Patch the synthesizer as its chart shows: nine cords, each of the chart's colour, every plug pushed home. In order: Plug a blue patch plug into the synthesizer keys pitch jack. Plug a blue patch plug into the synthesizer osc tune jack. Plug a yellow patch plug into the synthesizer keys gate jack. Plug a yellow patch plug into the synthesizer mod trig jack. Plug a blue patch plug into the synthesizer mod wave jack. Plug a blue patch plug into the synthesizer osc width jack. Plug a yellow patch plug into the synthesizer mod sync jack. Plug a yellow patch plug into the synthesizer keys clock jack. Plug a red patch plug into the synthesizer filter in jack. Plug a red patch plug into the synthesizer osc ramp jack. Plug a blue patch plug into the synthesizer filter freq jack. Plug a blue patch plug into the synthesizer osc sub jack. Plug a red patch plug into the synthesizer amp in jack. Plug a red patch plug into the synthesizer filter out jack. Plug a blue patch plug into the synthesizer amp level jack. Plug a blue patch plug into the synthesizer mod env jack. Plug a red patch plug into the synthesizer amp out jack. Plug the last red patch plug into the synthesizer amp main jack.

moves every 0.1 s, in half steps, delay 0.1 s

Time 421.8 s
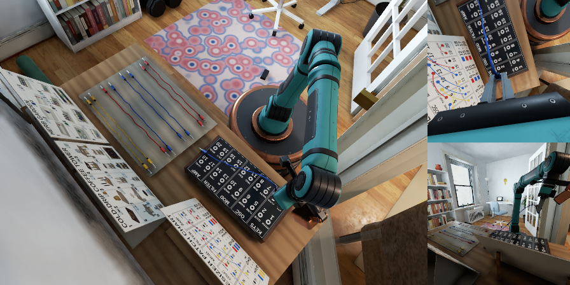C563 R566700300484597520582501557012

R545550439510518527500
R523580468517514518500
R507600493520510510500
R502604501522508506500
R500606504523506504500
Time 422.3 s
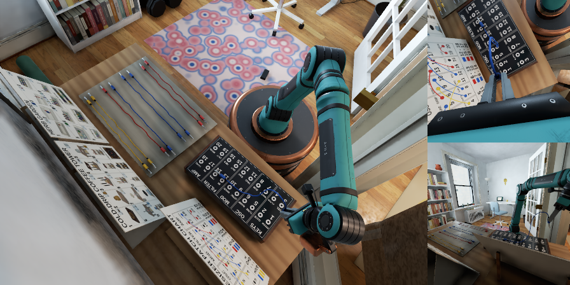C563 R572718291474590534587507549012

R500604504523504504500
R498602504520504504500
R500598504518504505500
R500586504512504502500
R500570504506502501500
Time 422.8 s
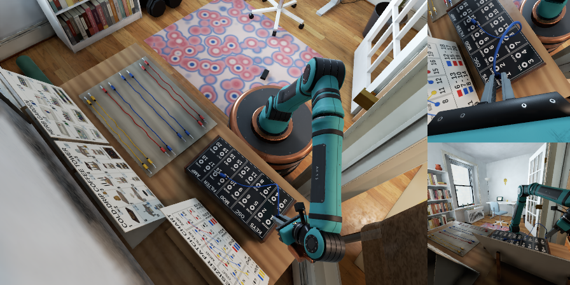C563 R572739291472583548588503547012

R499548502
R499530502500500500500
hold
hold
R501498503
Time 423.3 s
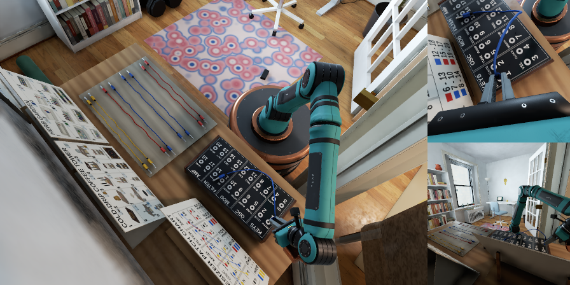C563 R572749292472582550589502546012

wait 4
R498496504
R497496505
hold
hold
hold
R497504501502500501500
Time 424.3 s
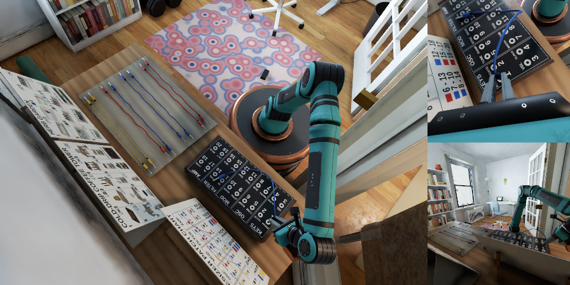C563 R571748292472582550589502546012

R494512499504500502500
R494514499504500502500
R497510501
R501510503
R501514503
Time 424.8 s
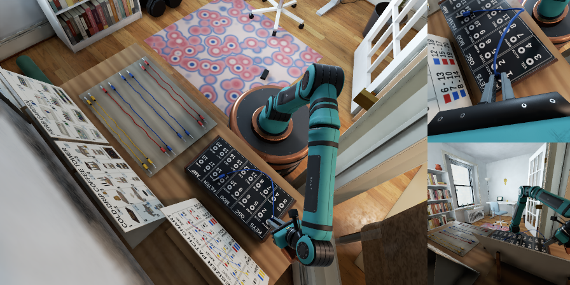C563 R571751291471581551589502546012

R499520502
R499524502
R499528502
R499530502
R499532502
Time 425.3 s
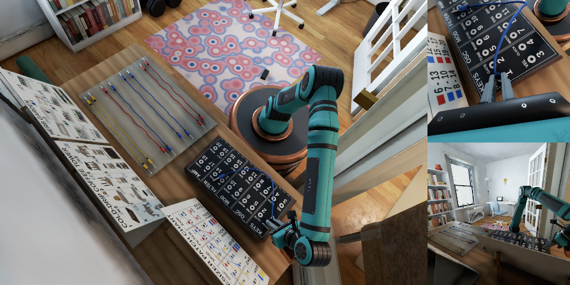C563 R571756291471581552589502546012

R499534502
R498528504
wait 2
R498510504
R498504504
R498496504
R498494504
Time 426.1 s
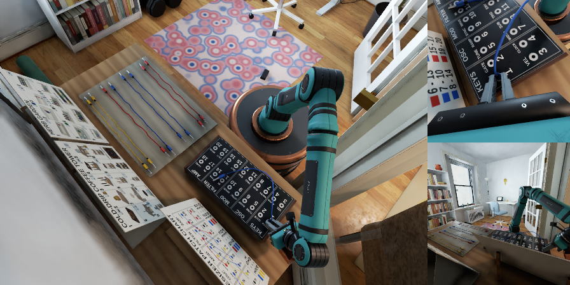C563 R571759291471580552589502546012

hold
hold
hold
R499494502499500502510
R499494502499500502506
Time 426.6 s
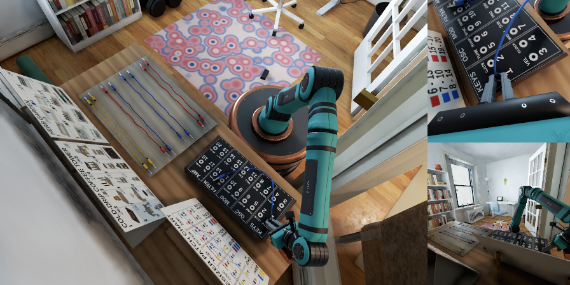C563 R571759291472581551589502546022

R501496503
hold
R502494501
R503484495
R510466485
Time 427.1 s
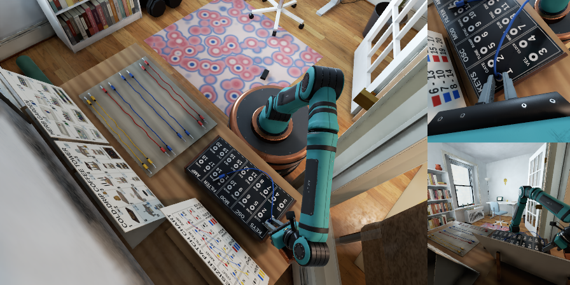C563 R571758291471581551589503546018

R516444474496502503500
R515414472482506513503
R507386481461514527500
R491380504442524540500
R468404531432534550500
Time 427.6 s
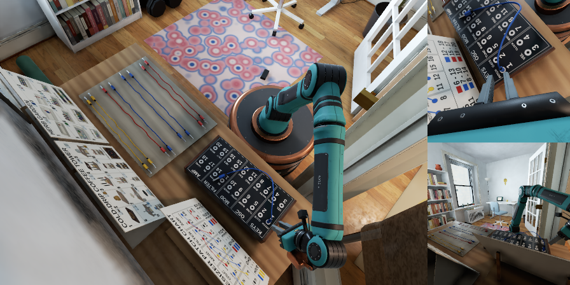C563 R573739286463585537590523537021

R443440555427542552500
R429472574423548551500
R420490586419548547500
R414498593415548541500
R411502598413544535500
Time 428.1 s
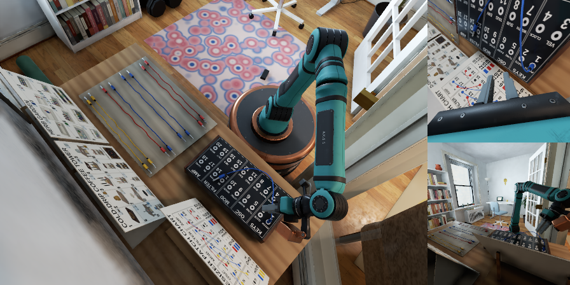C563 R557732302439579506576561478021

R412504600410542528500
R412506602407540520500
R411510602403538514500
R413518603407534505500
R418532598417530498500
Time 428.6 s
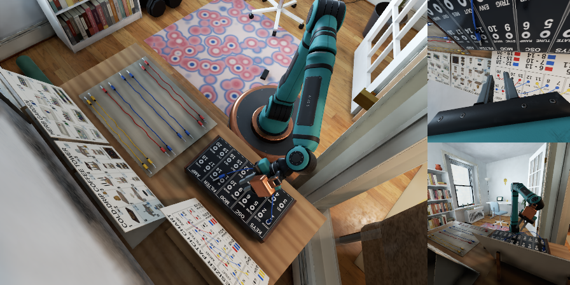C563 R537734323425562477552533421021

R431550584435524494500
R445570565458520490500
R463572546476514490500
R475558528488508492500
R488534517495504496500
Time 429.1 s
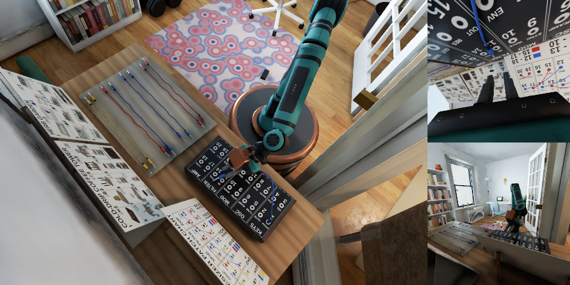C563 R526746336424557468540502409021

R496516509
hold
hold
hold
R501514503500496500500
R501530503500492500500
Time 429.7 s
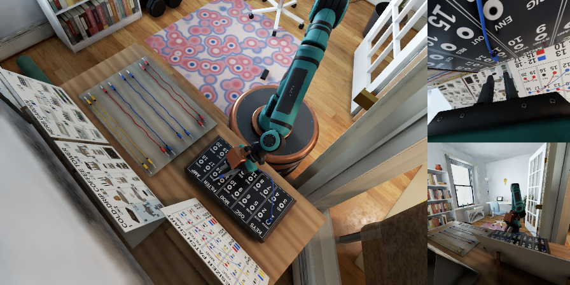C563 R525749338425557468540500408021

R501546503500490500500
R501550503499490497500
R501542503
R501528503
R502514501
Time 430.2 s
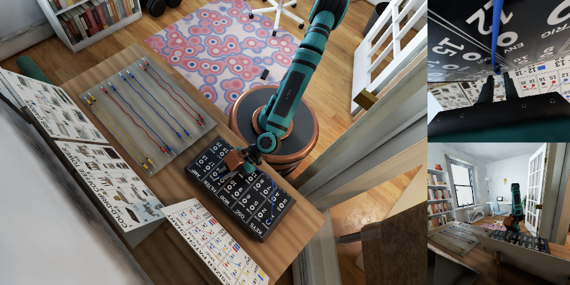C563 R525759338428558463545500411021

R502504501
hold
R501500503500500500479
hold
hold
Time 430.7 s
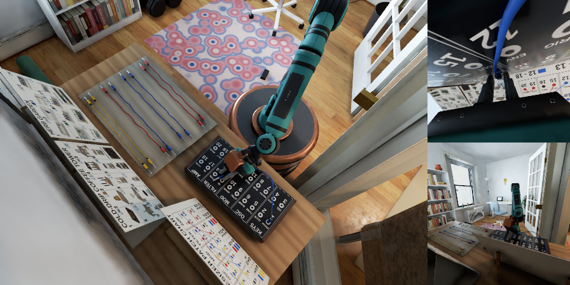C563 R525760338427558463545500411012

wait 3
R500490500
R500476500500500500500
R504444497501498503500
R510414494503492508500
R520394483516478517500
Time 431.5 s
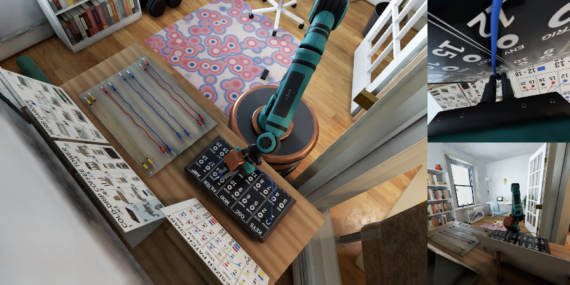C563 R525755337427557463546501411012

R528390469532464526500
R534414462551450532500
R538444458565444536500
R539468457573440537500
R539480460576438537500
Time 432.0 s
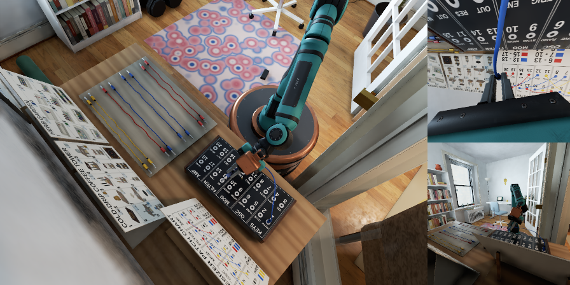C563 R532736330428555458567539437012

R538486461576436535500
R538490462575436533500
R538494462577436533500
R537496463576434531500
R536498464574432530500
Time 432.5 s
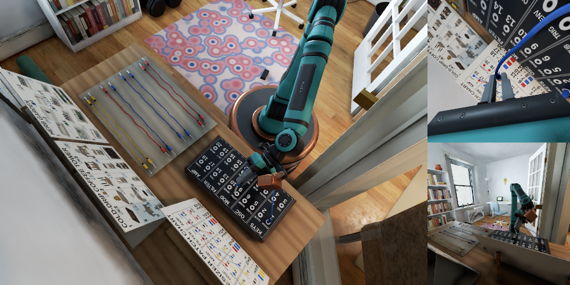C563 R540734321433562459565576508012

R536498466573430530500
R536498468571428529500
R536496468570426528500
R534498468568426527500
R532500467567424527500
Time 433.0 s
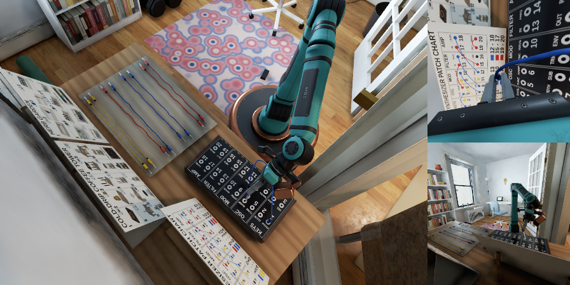C563 R548734313440570461523562575012

R532502469565422527500
R528508472564422524500
R524526478562424521500
R518544485560430517500
R511556493543450511500
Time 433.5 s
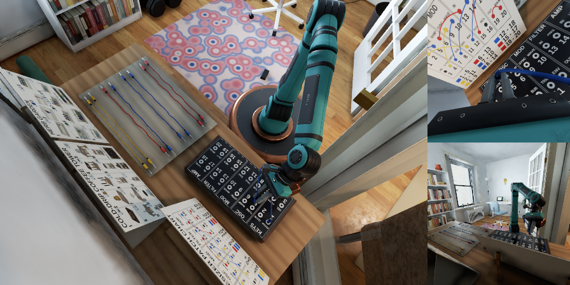C563 R555737306449578465462516591012

R504560500524472505500
R501546503
R501532503
hold
hold
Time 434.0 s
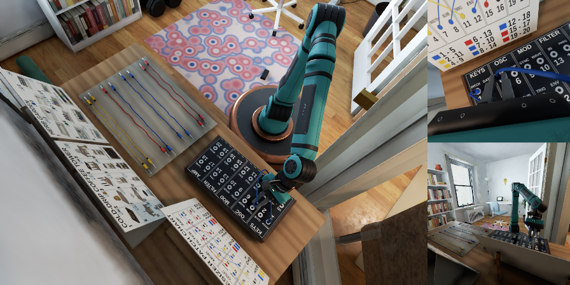C563 R556748305452582469447501585012

R499498502500500500500
hold
hold
hold
hold
R501504506500500504500
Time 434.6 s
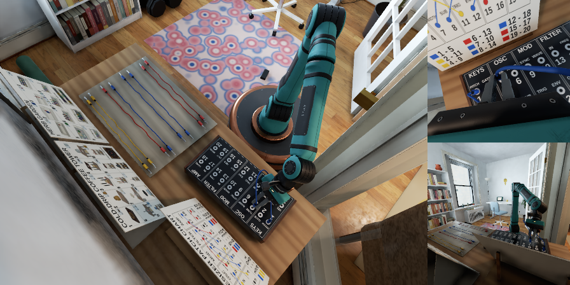C563 R556749305452582469447501584012

R500510507499500509500
R500512507
R500510504
R501510503
R501514503
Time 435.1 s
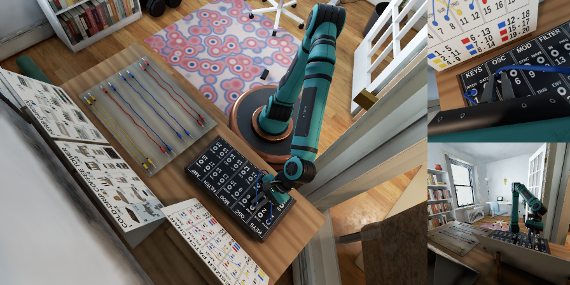C563 R556751306449580469447499584012

R501520503
R499524502
R499528502
R499530502
R499534502
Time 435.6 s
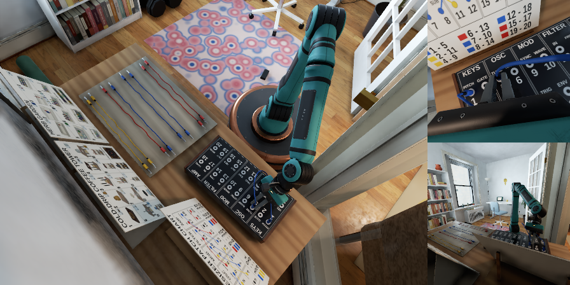C563 R556756306448580468446499584012

R498534503
R498530503
R498518503
hold
R498510503
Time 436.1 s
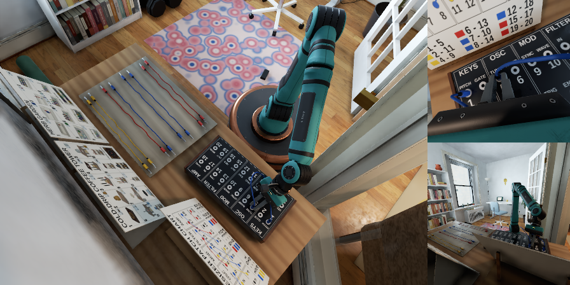C563 R556759306448579467446499584012

R498504503
R498496503
R498494503
hold
hold
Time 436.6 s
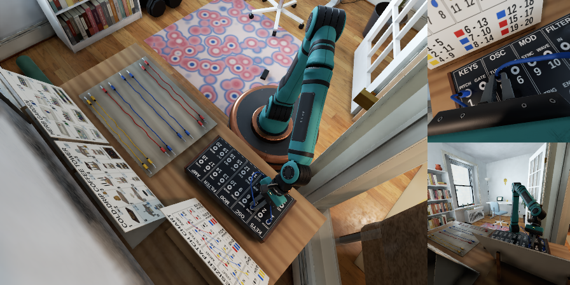C563 R556759306449580468446499584012

hold
R500494504500500500510
R500494504500500500506
hold
hold
hold
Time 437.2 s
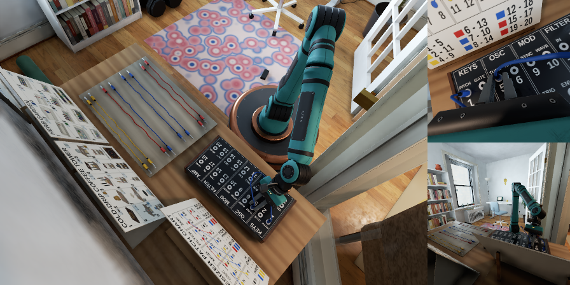C563 R555759306449580468446499584018

R505490503
R513476509
R524452515
R529426521496502500503
R526390519489506495503
R514364516482512491500
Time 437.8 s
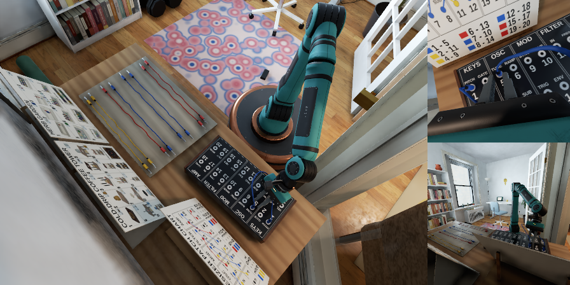C563 R559752308449580468447500585021

R486354519481522481500
R453370528483530474500
R414414542491540466500
R381460554499548460500
R363498560505550455500
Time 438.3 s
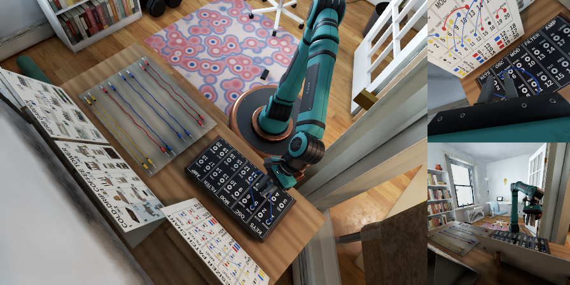C563 R551723315457585469468518593021

R357514562505550454500
R358522562503548452500
R361526562501546452500
R361530563498542452500
R362532561498540452500
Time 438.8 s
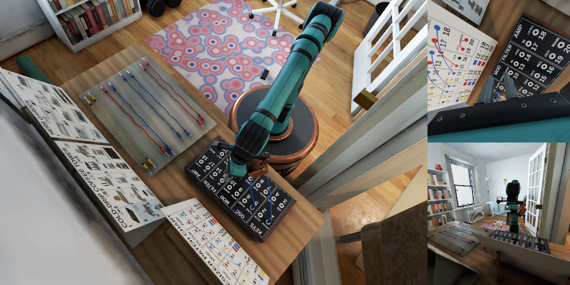C563 R520727328483597482512520597021

R364532560494538450500
R366534559492536450500
R368536559488532449500
R368538557484530450500
R369542555481528451500
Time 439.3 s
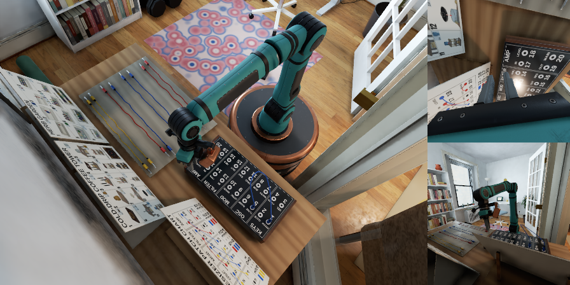C563 R489735341517596476545514588021

R370542555479526452500
R376544554476524454500
R381548553475520457500
R395556547474518459500
R411564540477514462500
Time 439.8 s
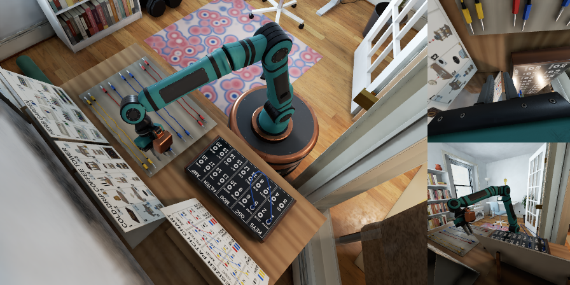C563 R460745353543578455565508576021

R434572531481510466500
R453574523485508470500
R470562515489506477500
R482542510493504484500
R493520504
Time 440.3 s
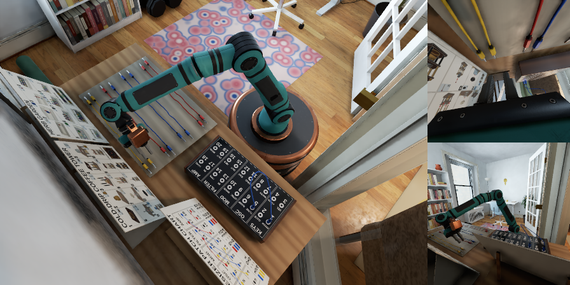C563 R447761359556559442571501570021

hold
hold
R501498501500500500500
hold
R503500500
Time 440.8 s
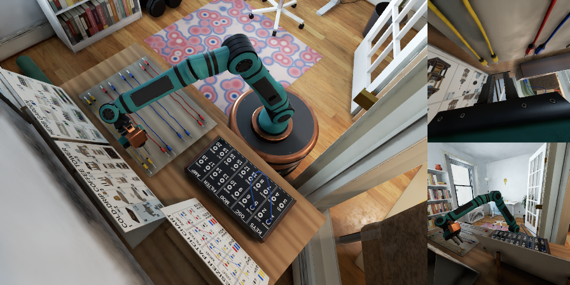C563 R446763359557558441572500570021

R506512500501500501500
R507528498503502503500
R506544497504502504500
R506550497504502504500
R504542498
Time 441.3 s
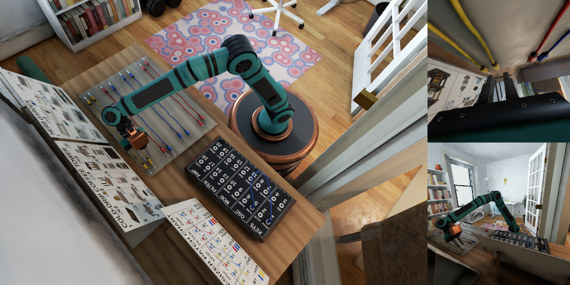C563 R447770359555560442572500569021

R503528500
R503514500
hold
hold
R503500500500500500479
hold
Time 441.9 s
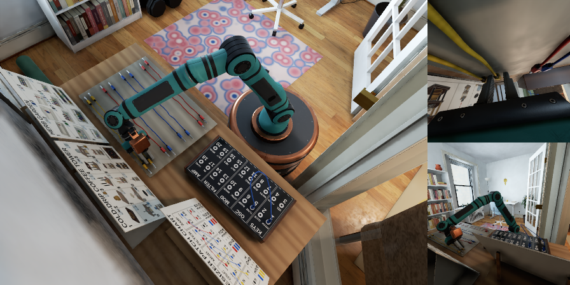C563 R447774359555560442573500569021

hold
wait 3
R503492500
R503476500
R508446497501500501500
R515414492502500504500
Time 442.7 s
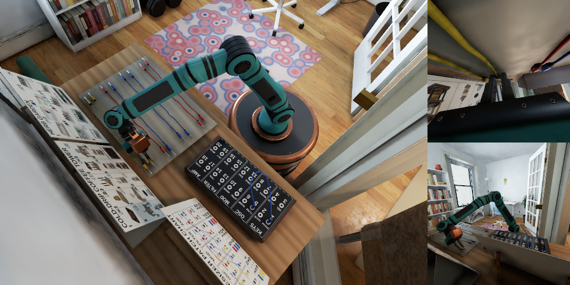C563 R447772359555560442573500569012

R531386485503500508500
R546370477505502510500
R567366473509504508500
R583370471514506502500
R602388466522510493500
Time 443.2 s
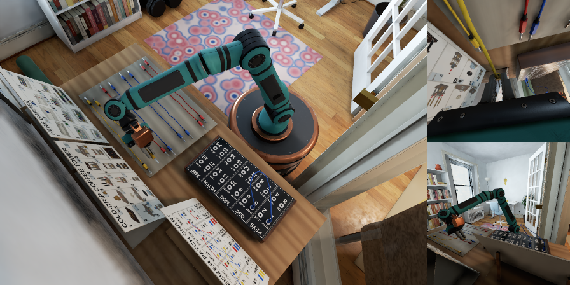C563 R456747355551566444574501568012

R619408467531514487500
R635428467538520480500
R643442468543522479500
R647452470547524478500
R648456470550524481500
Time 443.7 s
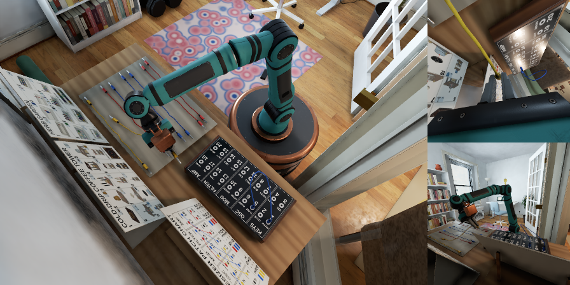C563 R484729347552573456580475554012

R648458471550524484500
R649458470548524488500
R649458471546524491500
R649456471545524494500
R644458468544524499500
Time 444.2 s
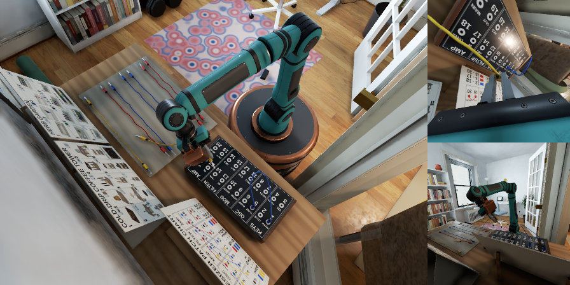C563 R517720340554581476584451523012

R637460466543524502500
R621466464540524504500
R605470461534522504500
R586476458530520506500
R571480455526520506500
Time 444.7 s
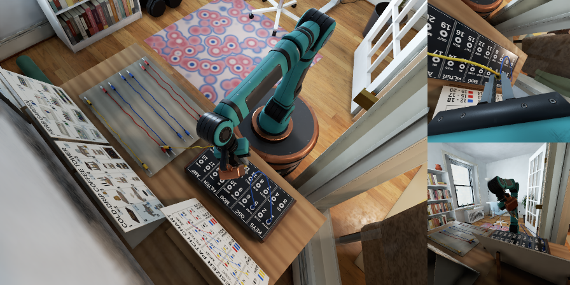C563 R545712332549587493587451492012

R560486450525520507500
R551486446524522508500
R544490441525522509500
R536492436524524510500
R528496429523524511500
